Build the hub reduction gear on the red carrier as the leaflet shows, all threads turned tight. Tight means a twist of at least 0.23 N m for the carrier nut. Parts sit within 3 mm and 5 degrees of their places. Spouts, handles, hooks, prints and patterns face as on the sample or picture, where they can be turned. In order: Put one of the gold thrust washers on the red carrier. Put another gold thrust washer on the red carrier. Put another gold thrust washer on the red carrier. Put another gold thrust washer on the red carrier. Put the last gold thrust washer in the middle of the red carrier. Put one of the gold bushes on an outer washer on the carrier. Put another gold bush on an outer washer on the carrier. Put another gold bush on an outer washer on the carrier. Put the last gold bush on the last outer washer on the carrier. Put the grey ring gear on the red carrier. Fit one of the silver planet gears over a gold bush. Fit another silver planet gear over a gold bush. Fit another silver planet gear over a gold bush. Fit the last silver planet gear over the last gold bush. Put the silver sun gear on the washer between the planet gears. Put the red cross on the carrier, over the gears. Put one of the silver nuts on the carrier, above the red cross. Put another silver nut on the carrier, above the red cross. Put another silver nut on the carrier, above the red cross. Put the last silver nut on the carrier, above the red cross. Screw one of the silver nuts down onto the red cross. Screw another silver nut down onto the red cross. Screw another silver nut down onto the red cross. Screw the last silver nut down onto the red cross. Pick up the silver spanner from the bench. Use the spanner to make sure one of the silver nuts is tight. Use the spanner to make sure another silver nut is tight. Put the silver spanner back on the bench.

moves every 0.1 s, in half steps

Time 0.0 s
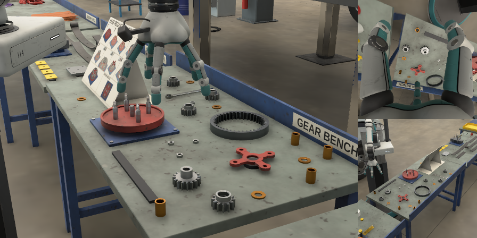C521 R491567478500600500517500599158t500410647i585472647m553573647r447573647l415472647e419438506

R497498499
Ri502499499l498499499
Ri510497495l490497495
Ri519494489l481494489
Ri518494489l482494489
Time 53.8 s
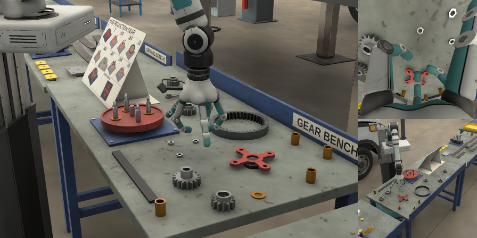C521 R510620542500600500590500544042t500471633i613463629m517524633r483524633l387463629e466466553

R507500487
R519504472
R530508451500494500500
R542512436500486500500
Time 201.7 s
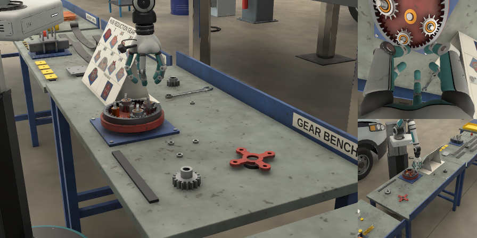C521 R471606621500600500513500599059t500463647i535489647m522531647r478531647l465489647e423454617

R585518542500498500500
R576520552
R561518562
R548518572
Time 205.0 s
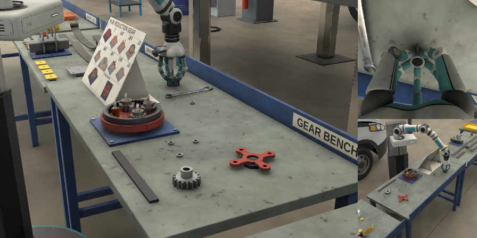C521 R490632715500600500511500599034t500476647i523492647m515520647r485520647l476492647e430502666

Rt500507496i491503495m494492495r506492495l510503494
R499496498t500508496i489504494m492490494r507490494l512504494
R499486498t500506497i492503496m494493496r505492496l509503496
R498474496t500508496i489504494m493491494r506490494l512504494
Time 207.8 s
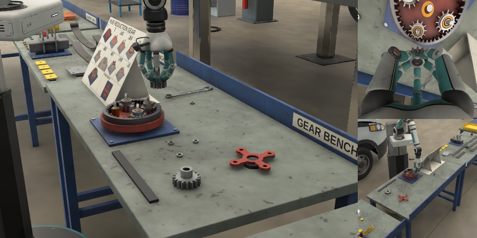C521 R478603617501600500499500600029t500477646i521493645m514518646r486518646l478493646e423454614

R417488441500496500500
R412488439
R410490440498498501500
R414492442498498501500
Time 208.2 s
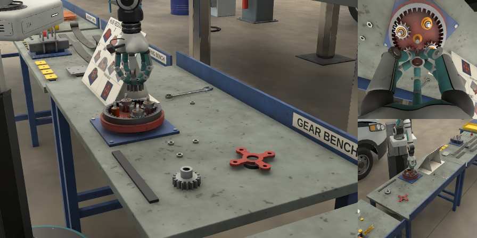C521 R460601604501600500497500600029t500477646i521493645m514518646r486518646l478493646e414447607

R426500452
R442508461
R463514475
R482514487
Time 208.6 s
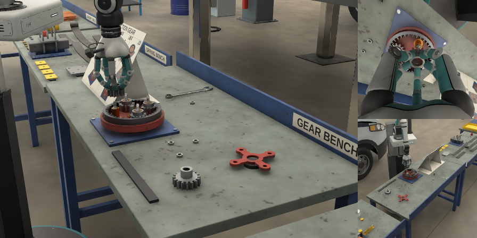C521 R447603596501600500497500600029t500477646i521493645m514518646r486518646l478493646e411445603

R493508495
hold
hold
R497498499500498500500t500513494i484505492m490485491l519504490
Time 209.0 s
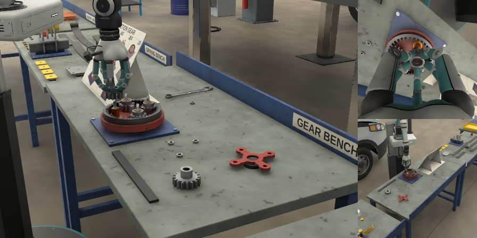C521 R446604596501600500497500600029t500477646i521493645m514518646r486518646l478493646e412446602

hold
hold
R499502498
R499510498501502502500
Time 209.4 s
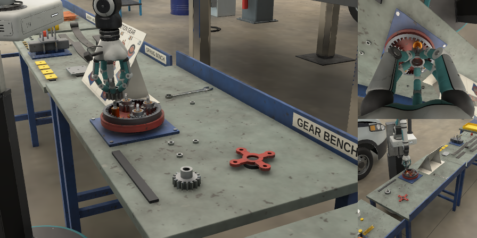C521 R446605596500600500496500600029t500477646i521493646m514518646r487518646l479492646e413446602

R499522498t500513493m490486491r509486492l518505490
R499532498
R497538499
R497538499
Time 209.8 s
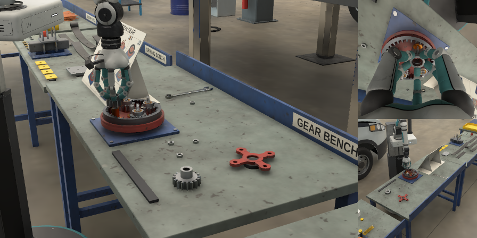C521 R447612596499600500497500600029t500477646i521493646m514518646r486518646l478493646e419451601

R497534499
R497530499
R497526499
R497520499
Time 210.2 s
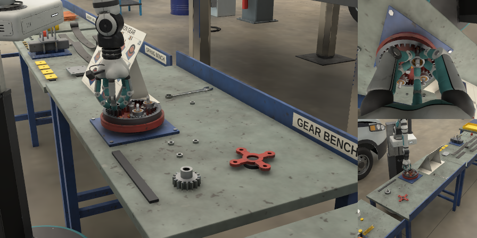C521 R447619596499600500497500600029t500477646i521493646m514518646r486518646l478493646e425457600

R497512499
R497506499
hold
hold
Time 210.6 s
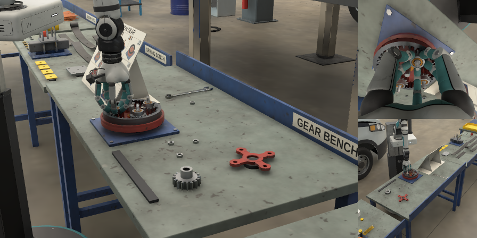C521 R446622596500600500497500600029t500478646i521493646m514518646r486518646l478493646e427459599

hold
Rt500510495i488503494m492489493r507489494l514504493
Rt500503498i496501498m497496498r503496498l505501498
Rt500499500i501500500m500501500r500501500l499500500
hold
Rm500501500r499501500
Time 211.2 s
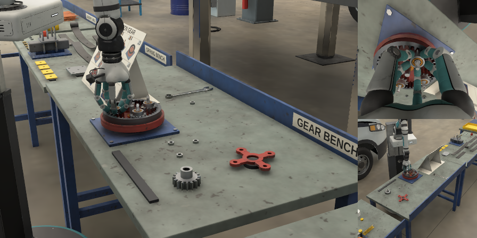C521 R446621596500600500497500600033t500476646i523492646m515520646r485520646l476492647e427459599

Rt500499500i501500500m500500499l500500499
Rt500497500i503499500m502502500r498502500l498499500
Rt500492500i507498500m504506500r496505500l493497500
Rt500490500i510497500m506509500r494508500l489496500
Rt500491500i509497500m505508500r495508500
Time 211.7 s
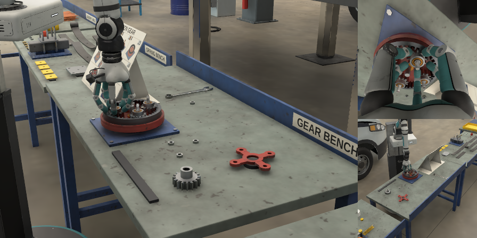C521 R446621596500600500497500600045t500469646i529491646m518524646r482524646l471490646e427459599

hold
Rl498500500
hold
R499486498
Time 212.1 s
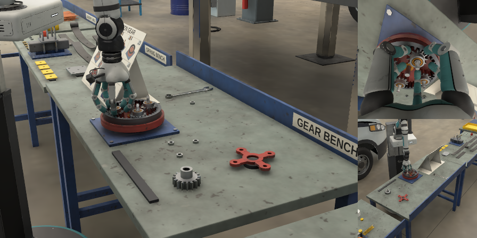C521 R446621596500600500497500600056t500464646i534489646m521529646r479529646l466489646e427459599

R500470496
R503448489
R508434482
R517438468
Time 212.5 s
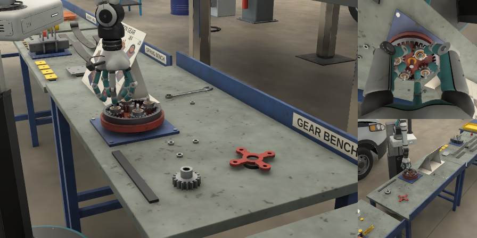C521 R448612594500600500497500600057t500464646i534489646m521529646r479530646l466489646e419451600

R524454457
R535474444
R540488435
R547502424
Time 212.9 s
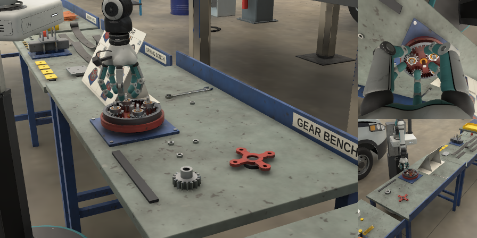C521 R455605583500600500497500600057t500464646i534489646m521529646r479530646l466489646e415449595

R551512415
R554518411
R553520409
R555520408
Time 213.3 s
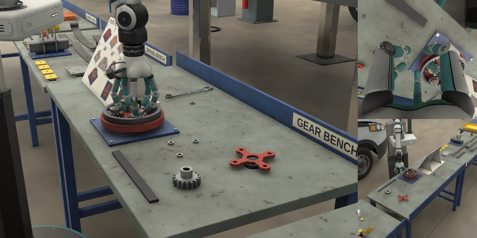C521 R466609564499600501497499600057t500464646i534489646m521529646r479530646l466489646e421457584

R556518410
R556518410
R556518410
R556518410
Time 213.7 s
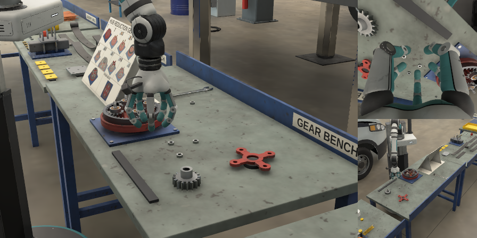C521 R479613544499600501497499600057t500463646i534489646m521529646r479530646l466489646e426469574

R556518410
R556518410
R554520411
R553522414
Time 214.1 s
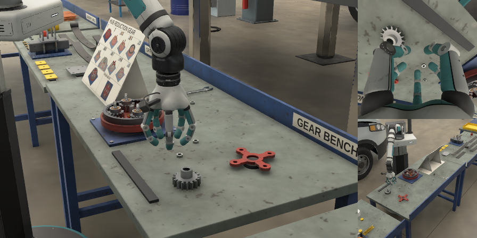C521 R492618522499600501497499600057t500463646i534489646m521529646r479530646l466489646e430484565

R552524417
R544526430
R533526448
R519522469
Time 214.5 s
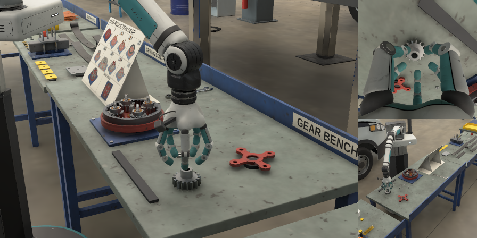C521 R501624508499600501497499600057t500463646i534489646m521529646r479530646l466489646e433503559

R508518486
hold
hold
R499498503
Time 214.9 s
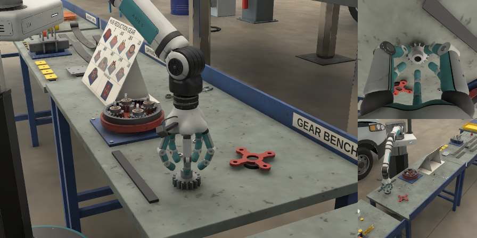C521 R501626507500600500497500600057t500463646i534489646m521529646r479530646l466489646e433508558

hold
R499502503t500501500i499500500m500499500r500499500l501500500
R497516504t500505500i496501500m497497500r502496500l504501500
R497528504t500508500i493502500m495494500r504493500l507502500
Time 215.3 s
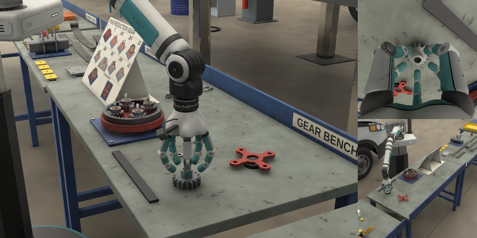C521 R502628507500600500497500600055t500465646i534489646m521528646r479529646l466489646e434509558

R497522504499500498500t500510500i490503500m494492500r506491500l510503500
Rt500511500i489504500m494491500r507491500l511504500
Rt500511500i489504500m494491500r507491500l511504500
Rt500502499i497501499m498497499r503497499l504501499
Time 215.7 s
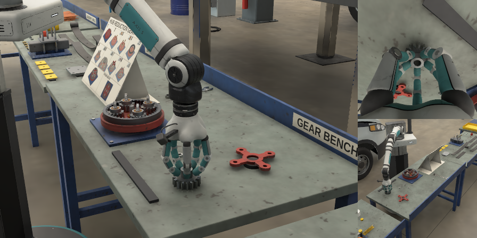C521 R501631507500600500497500600028t500479647i521493647m513518647r487518647l479493647e434511558

Rt500507497i490503495m493491495r507491495l510503495
Rt500512493i483505490m490486490r511485490l517505490
Rt500515493i480507489m488483489r513483488l520507488
Rt500514493i481506489
Rt500513493m489485490r511484489
R498494501t500508496i488504494m493490494r507489493l512504494
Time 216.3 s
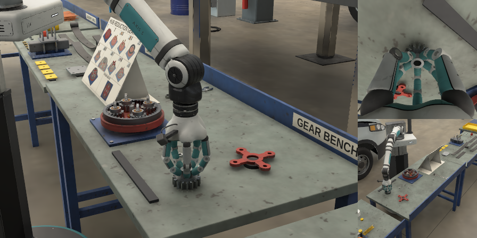C521 R501631507500600500497500600023t500480645i519494645m512516645r489516645l481494645e434511558

R499486503
R497474506
R492456518t500510495i486504492m492489493r508488492l513505492
R484442534500502500500t500511494i484505491m491487492r509486491l515506491
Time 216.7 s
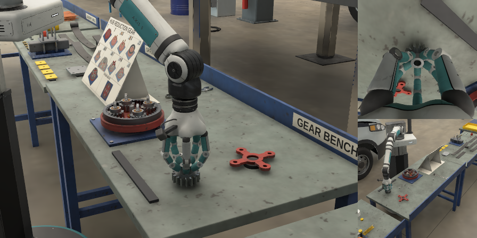C521 R501627509500600500497500600024t500480646i520494645m512516645r488516645l481493645e433505559

R474436556t500513493i482506489m490485490r510484489l517507489
R463444573500504500500t500514492i481506489m489485489r511484489l518507489
R457454588500506500500
R454462596
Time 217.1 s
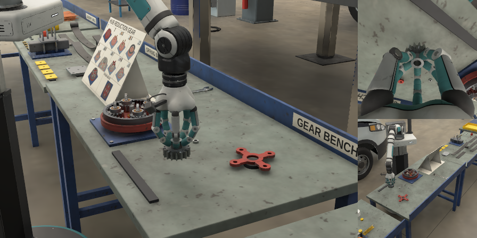C521 R495617521501600499499501600024t500480645i519494645m511516645r489516645l481494645e431485566

R454464598503504501500
R454466598503506501500
R454466596501506502500
R453468597501506502500
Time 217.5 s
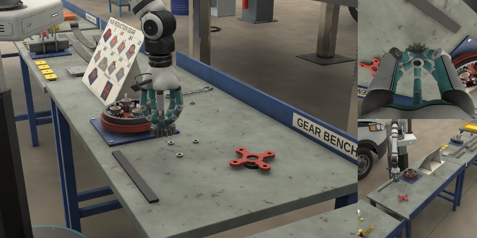C521 R485610545500600500503500600023t500480645i519494645m511516645r489516645l481494645e427469576

R453468597500506500500
R453466597500506500500
R454466596503506501500
R454468596503506501500
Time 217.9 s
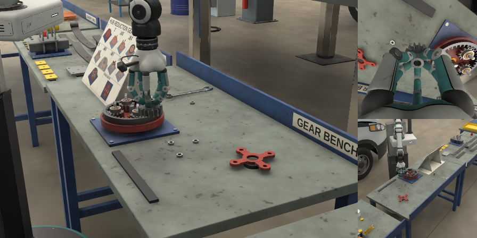C521 R476605563501600499508501600023t500480645i519494645m511516645r489516645l481494645e422457588

R454468596501506502500
R454468596500506500500
R455474593
R456482586503504501500
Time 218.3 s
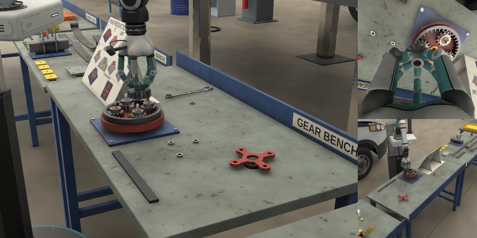C521 R466598587501600499512501599023t500480645i519494645m511516645r489516645l481494645e415448599

R463498573503504501500r510483489
R471516559500504500500
R479534541
R487542526
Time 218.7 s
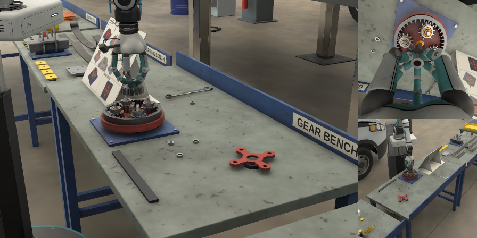C521 R460602600500600499515501599023t500480645i519494645m511516645r488516645l481494645e415448606

R492536511503502501500
R495522503
R496508497m490484490l517508490
hold
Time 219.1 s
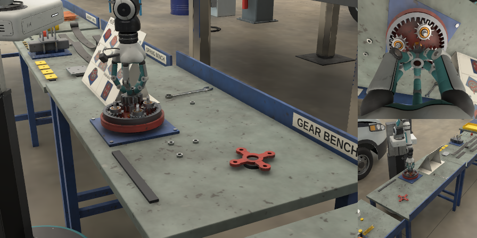C521 R459608602500600500516500599023t500480645i519494645m511516645r488516645l481494645e420452606

hold
hold
R498500496499498498500
R498508496
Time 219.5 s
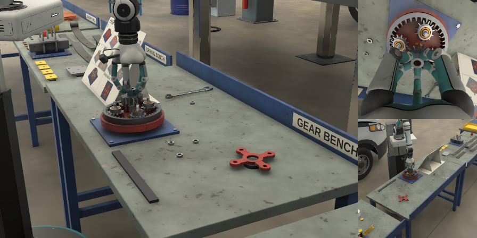C521 R459609602500600500515500599023t500480645i519494645m511516645r488516645l481494645e420452606

R498520496
R498528496
R497530499
R497528499
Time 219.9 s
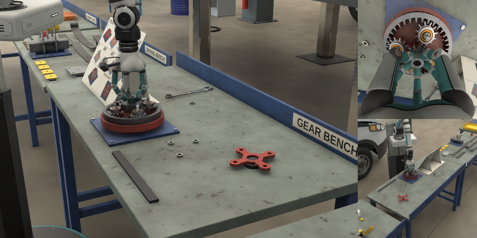C521 R459615602500600500515500599023t500480645i519494645m511516645r488516645l481494645e425456605

R499522498
R499516498
R499510498
R499504498
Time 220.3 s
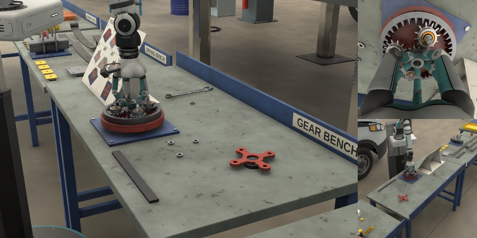C521 R459620602500600500515500599023t500480645i519494645m512516645r488516645l481494645e429460605

hold
R499496498
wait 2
R499498498t500507496i490502495m494492495r505491495l509504495
Rt500501500i499500500m500499500r500499500l501500500
Rt500499500i501500500m500501500r500501500l499500500
Rm500501500r499501500l499500500
